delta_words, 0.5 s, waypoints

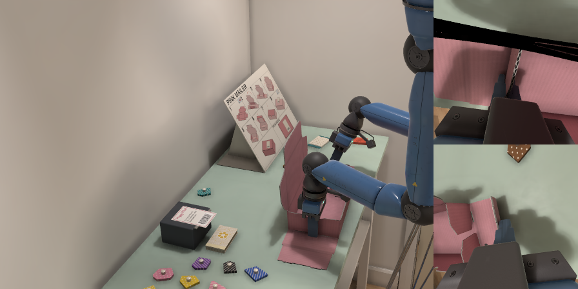R 346 910 1583, -40 91 -10, 38 27 89, 0. L 232 949 1269, 0 100 0, 39 0 92, 6. Base. Camera 964, -3 45 89, 100 6 0

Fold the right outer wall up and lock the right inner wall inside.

R left 25 up 22 near 15 tipaway 11 cw 2 tipleft 8 open 30 L right 1 down 8 away 1 tipaway 0 close 6 B500500500
